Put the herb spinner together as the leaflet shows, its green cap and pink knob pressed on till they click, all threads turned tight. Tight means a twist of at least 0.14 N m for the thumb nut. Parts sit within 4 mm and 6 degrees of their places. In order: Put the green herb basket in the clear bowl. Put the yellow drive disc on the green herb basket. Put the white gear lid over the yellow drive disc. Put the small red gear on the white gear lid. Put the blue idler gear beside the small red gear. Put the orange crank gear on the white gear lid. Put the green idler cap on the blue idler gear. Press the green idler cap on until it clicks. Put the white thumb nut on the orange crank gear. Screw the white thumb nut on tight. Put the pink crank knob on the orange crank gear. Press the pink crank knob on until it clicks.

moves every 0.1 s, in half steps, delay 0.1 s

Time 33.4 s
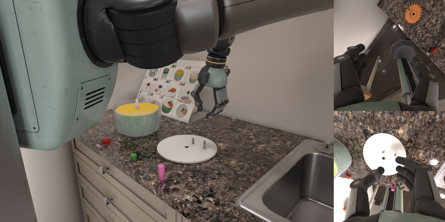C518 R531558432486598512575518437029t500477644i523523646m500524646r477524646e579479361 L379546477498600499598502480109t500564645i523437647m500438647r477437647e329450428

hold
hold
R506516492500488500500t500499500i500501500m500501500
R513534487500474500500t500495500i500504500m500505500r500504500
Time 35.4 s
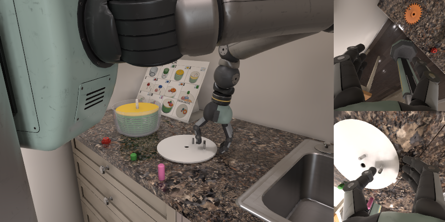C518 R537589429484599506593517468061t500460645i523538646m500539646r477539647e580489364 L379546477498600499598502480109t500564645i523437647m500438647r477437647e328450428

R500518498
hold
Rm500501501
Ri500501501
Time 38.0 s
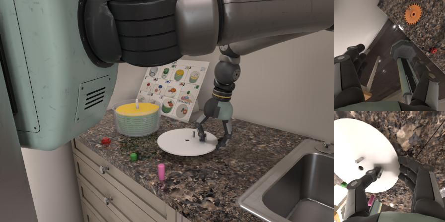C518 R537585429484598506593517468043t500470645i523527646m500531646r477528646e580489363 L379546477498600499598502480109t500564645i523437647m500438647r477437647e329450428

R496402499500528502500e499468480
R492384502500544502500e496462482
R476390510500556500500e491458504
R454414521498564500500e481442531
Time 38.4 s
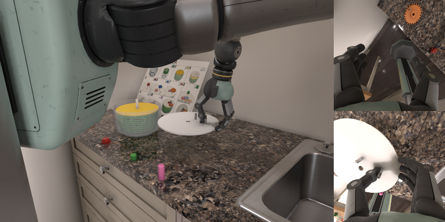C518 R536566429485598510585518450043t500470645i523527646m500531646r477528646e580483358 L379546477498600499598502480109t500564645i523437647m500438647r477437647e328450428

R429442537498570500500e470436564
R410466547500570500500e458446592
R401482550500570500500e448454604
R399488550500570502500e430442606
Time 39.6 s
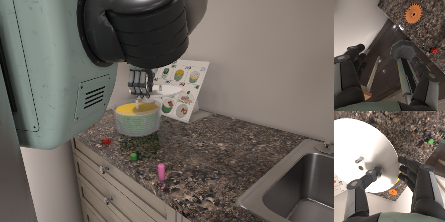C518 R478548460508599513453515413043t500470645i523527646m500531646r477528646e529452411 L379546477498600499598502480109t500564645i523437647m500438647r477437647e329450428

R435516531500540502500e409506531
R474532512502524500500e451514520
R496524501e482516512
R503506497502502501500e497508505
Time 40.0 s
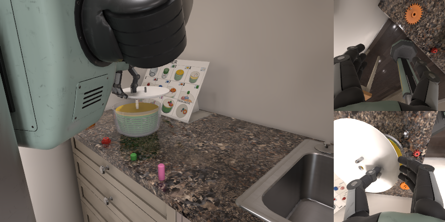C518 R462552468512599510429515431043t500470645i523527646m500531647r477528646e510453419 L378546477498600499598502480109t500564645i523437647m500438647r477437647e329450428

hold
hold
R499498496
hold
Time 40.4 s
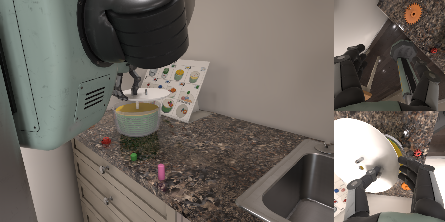C518 R463553468511599510428515432043t500470645i523527646m500531647r477528646e510454419 L379546477498600499598502480109t500564645i523437647m500438647r477437647e329450428

hold
hold
R505498497
R507498494501500498500
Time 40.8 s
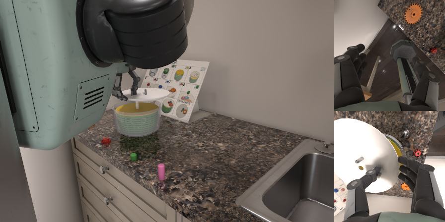C518 R462553468511599510428515432043t500470645i523527646m500531647r477528646e510454419 L379546477498600499598502480109t500564645i523437647m500438647r477437647e329450428

hold
hold
R480500494
R461502493500500498500
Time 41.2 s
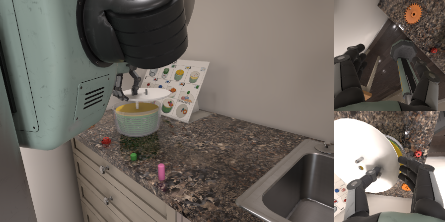C518 R463553468512599510428516432043t500470645i523527646m500531647r477528646e510454419 L379546477498600499598502480109t500564645i523437647m500438647r477437647e329450428

R459504493
R468504493
R484502493i500496500m500489498
R499502494
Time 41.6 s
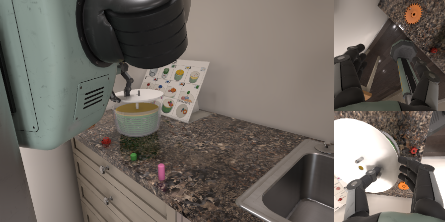C518 R455555467513599510428516432043t500470645i523527646m500531647r477528646e503455421 L379546477498600499598502480109t500564645i523437647m500438647r477437647e329450428

R503504497
R503506497
R501508498
R499510496
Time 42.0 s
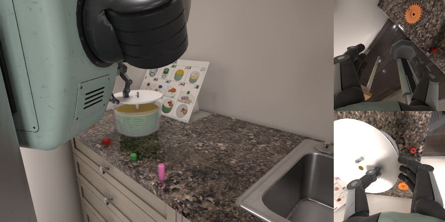C518 R455556467513599510428516432043t500470645i523528647m500531646r477528646e503456421 L379546477498600499598502480109t500564645i523437647m500438647r477437647e329450428

R499512496
R501514496
R503516497
R503518497
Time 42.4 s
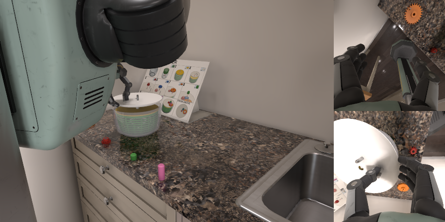C518 R454559467513599510428516432043t500470645i523528647m500531647r477528646e503458422 L379546477498600499598502480109t500564645i523437647m500438647r477437647e329450428

R501518498
R501516496
R501512496
R501506498
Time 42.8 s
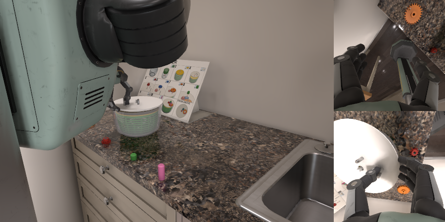C518 R455563467513599510428516432043t500470645i523528647m500531647r477528646e503460424 L379546477498600499598502480109t500564645i523437647m500438647r477437647e329450428

R503502497
R503500497
hold
hold
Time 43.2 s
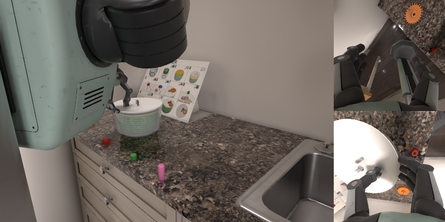C518 R455565467513599510428516432043t500470645i523528647m500531647r477528646e502461424 L379546477498600499598502480109t500564645i523437647m500438647r477437647e329450428

R501496498500500500500t500510498i500496499m500492498r500495499
Rt500503500i500499500m500497500r500498500
R501496498t500499500i500501500m500501500r500501500
R501494498
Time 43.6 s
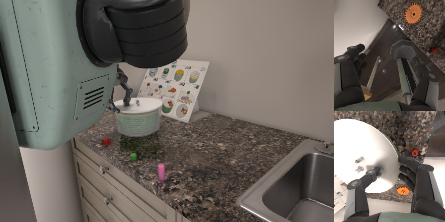C518 R455564467513599510428516432044t500469645i523528647m500531647r477528646e502461424 L379546477498600499598502480109t500564645i523437647m500438647r477437647e329450428

Ri500501500m500501500r500501500
R501490496t500499500i500501500m500501500r500501500
R501472496t500497500i500503500m500503500r500503500
R501454498t500493500i500508500m500506500r500507500
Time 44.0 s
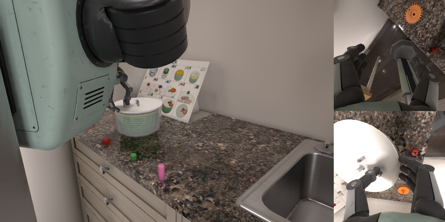C518 R455563467513599510428516432047t500468645i523529647m500533647r477530646e502461424 L379546477498600499598502480109t500564645i523437647m500438647r477437647e329450428

R501450498t500493500i500508500m500506500r500507500
R501460498t500494500m500503500e497476488
R501476498r500503500e496486493
Re496498499
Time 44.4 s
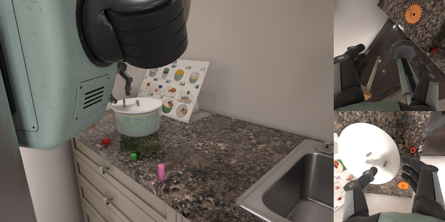C518 R455553467513599510428516432059t500462645i523537647m500538647r477537646e503455421 L379546477498600499598502480109t500564645i523437647m500438647r477437647e329450428

hold
hold
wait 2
R501498496
R499498496
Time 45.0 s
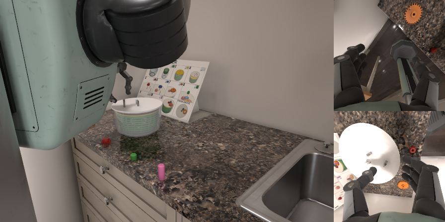C518 R455553467513599510428516432060t500461645i523537647m500538647r477538646e503455421 L379546477498600499598502480109t500564645i523437647m500438647r477437647e329450428

hold
hold
hold
Rt500498501i500504500m500502501r500504501
Rt500489503i500521501m500510502r500517501
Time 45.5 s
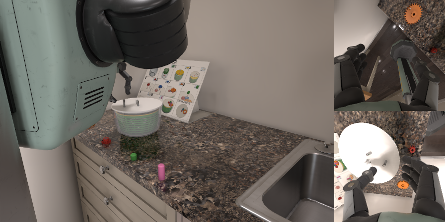C518 R454553467513599510428516432060t500460645i523538647m500538647r477538646e502455421 L379546477498600499598502480109t500564645i523437647m500438647r477437647e329450428

Rt500479503i500544495m500523502r500537499
Rt500470500i500550488m500530499r500555485
Rt500474498i500537486m500525498r500541486
Rt500483497i500520489r500524487
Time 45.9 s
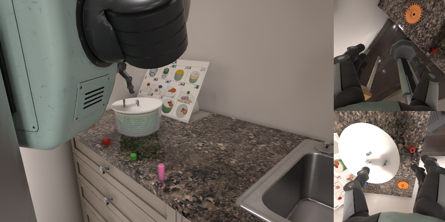C518 R454553467513599510428516432110t500437648i523584641m500564649r477584642e502455421 L379546477498600499598502480109t500564645i523437647m500438647r477437647e329450428

Rt500491498i500511493r500513491
Ri500507494
Rt500498499i500506495
R492494485499508502500t500503499m500497499
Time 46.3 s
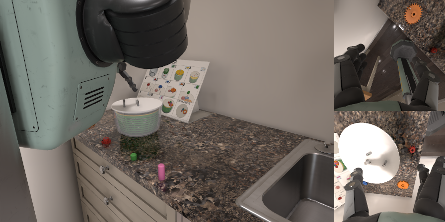C518 R454553467513599510428516432126t500424645i523600632m500574647r477602630e502455421 L379546477498600499598502480109t500564645i523437647m500438647r477437647e329450428

R474488467499524502500t500507500i500503497m500493500e485496499
R463488455499542504500t500509499m500491499e472488494
R459496454497558505500t500510500m500490500e473498500
R464508459497566507500t500509500m500490500e486518511
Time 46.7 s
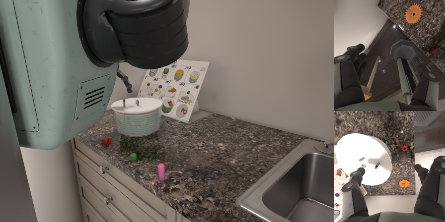C518 R448552460512599506414513450115t500433645i523599632m500565647r477602629e500453420 L379546477498600499598502480109t500564645i523437647m500438647r477437647e329450428

R474522469498568509500t500508500m500490500e493518512
R484536477498570509500t500507500m500489500e501526514
R490544482500570508500t500506500m500489500e511542520
R493554487502570508500t500506499m500489498e520556524
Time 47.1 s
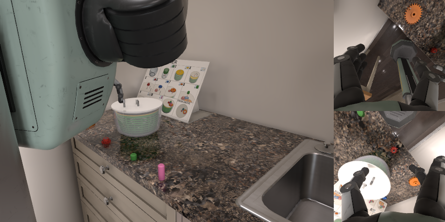C518 R443558454508600499400508499093t500442646i523599633m500552647r477602629e498457422 L379546477498600499598502480109t500564645i523437647m500438647r477437647e329450428

R498564492502570508500t500507499m500489493e522564526
R501576494504568507500t500508499m500489489e524572525
R501582498506564507500t500508499m500490487e521574522
R501578498505556505500t500509496m500490490e514568517
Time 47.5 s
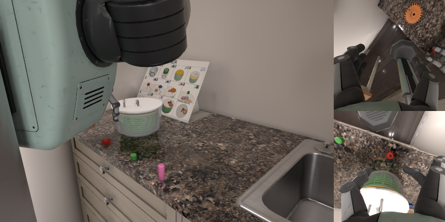C518 R442573453502600499413502548070t500450645i523599633m500537638r477602629e503470427 L379546477498600499598502480109t500564645i523437647m500438647r477437647e329450428

R501564496503540503500t500509493m500490495e505550511
R501540496502522501500t500509490m500496498
R501518496502510501500t500510487m500497499
Rt500510490m500496499
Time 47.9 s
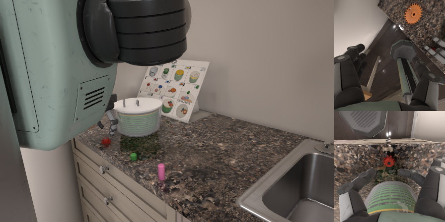C518 R442585453500600500428499570048t500462637i523599633m500527631r477602629e505481430 L379546477498600499598502480109t500564645i523437647m500438647r477437647e329450428

Rt500509494m500497500
Rt500507498
Rt500496504m500498499
Rt500503501i500503498m500499500
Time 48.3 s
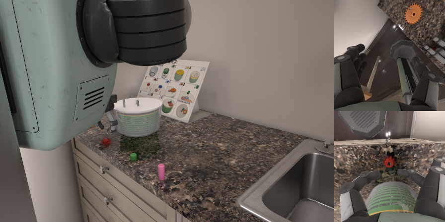C518 R442585453499600501428499570035t500472628i523599633m500524631r477602629e505482430 L379546477498600499598502480109t500564645i523437647m500438647r477437647e329450428

hold
R501500498i500504496
R499516496i500502498
R495532495500498500500
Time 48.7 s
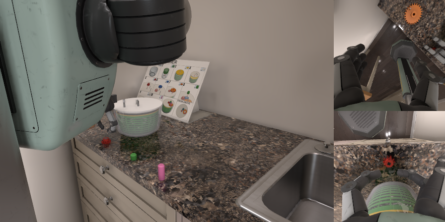C518 R442586453499600501428499570033t500473629i523602630m500524630r477602629e505482430 L379546477498600499598502480109t500564645i523437647m500438647r477437647e329450428

R495536495
R499532496
R501520498500500500500
hold
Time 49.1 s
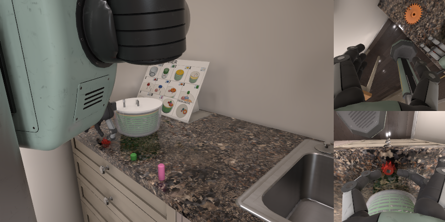C518 R441593453499600501428499569032t500474629i523602629m500524630r477602629e503487431 L379546477498600499598502480109t500564645i523437647m500438647r477437647e329450428

hold
hold
Rt500503500m500497500
Rt500506500m500493500
Rt500509500m500490500
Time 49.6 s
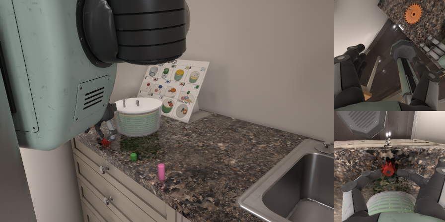C518 R441594453499600500428499569030t500475629i523602629m500522630r477602629e503487431 L379546477498600499598502480109t500564645i523437647m500438647r477437647e329450428

Rt500509500m500495500
Rt500502500m500495500
Rt500497499m500499500
Rt500498498i500499501m500496498r500499501
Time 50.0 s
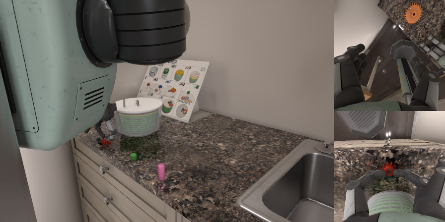C518 R441593453499600500428499569017t500481630i523602629m500516631r477602629e503487431 L379546477498600499598502480109t500564645i523437647m500438647r477437647e329450428

Rt500500498i500495505m500495497r500496504
R501498498t500503498i500494505m500493497r500494505
R501494498t500504499i500494505r500493506
R501492498t500505498i500494505m500493497r500494505
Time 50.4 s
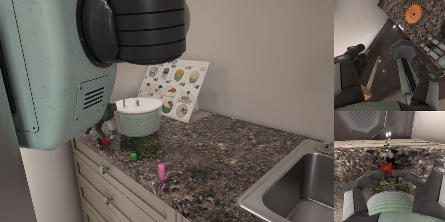C518 R441593453499600500428499569016t500480628i523598633m500513630r477597634e503487431 L379546477498600499598502480109t500564645i523437647m500438647r477437647e329450428

R501490498t500506498i500494505m500492497r500496503
R500476498i500493505r500496503
R500450498i500496503
R501420498500496500500e506448490
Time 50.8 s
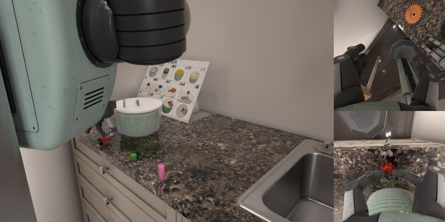C518 R441589453499600500428499569015t500480629i523591639m500513631r477591638e504486431 L379546477498600499598502480109t500564645i523437647m500438647r477437647e329450428

R503396497500492500500i500498501r500498501e507428484
R504382501500486500500
R510378506500480500500e506416472
R526388523500476500500i500497502m500491495r500497502e506410464
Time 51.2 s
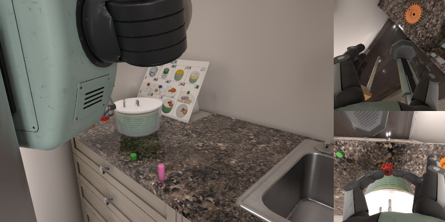C518 R441567454499600501422499563015t500480629i523588641m500513631r477589640e506472428 L379546477498600499598502480109t500564645i523437647m500438647r477437647e329450428

R550408546500474500500i500496502r500495503e513428466
R571440566498474500500e517460477
R584472579498476500500e516486490
R587496583500478500500i500497501e510502500
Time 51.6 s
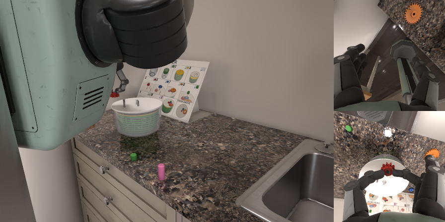C518 R453550465499600500412499547015t500480629i523584643m500513631r477585643e510456421 L379546477498600499598502480109t500564645i523437647m500438647r477437647e329450428

R582506578502482500500
R565518559502486500500i500496502r500499500
R535532529502490500500i500496502
R512532507r500498501
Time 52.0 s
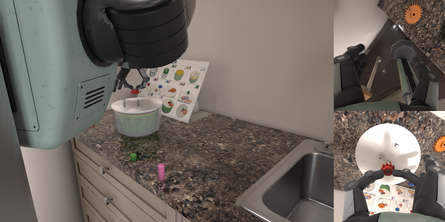C518 R468553480499600500407499536015t500480629i523580644m500513631r477583643e512458421 L379546477498600499598502480109t500564645i523437647m500438647r477437647e328450428

R504516499r500497501
hold
hold
R501504498498488500500r500497501
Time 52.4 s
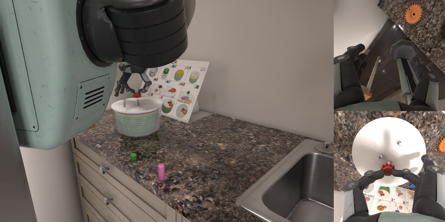C518 R469556481499600500406499535015t500480629i523578645m500513631r477580644e512461422 L379546477498600499598502480109t500564645i523437647m500438647r477437647e328450428

R500508500498478500500
R500508500498484500500
R501506498
R501506496
